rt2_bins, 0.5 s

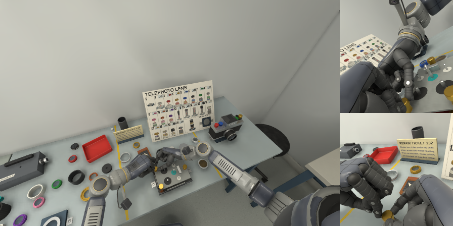R 392 17 70, -43 68 -60, 84 54 1, 2, tips 16 33 124, 16 55 124, 6 45 62, -10 43 56, -22 42 50. L 386 32 75, 26 -49 -83, -52 65 -55, 0, tips 21 -44 80, 21 -31 114, 7 -44 75, -10 -40 66, -22 -39 60. Base. Camera 107 -9 703, 70 -8 -71, -11 -99 0

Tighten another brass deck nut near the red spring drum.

0 130 125 127 128 128 128 255 122 112 138 124 144 139 128 128 131 128 128 131 128 127 131 121 133 129 128 128 128 255 128 128 128 128 128 128 128 128 128 128 128 128 128 128 128 128 128 128
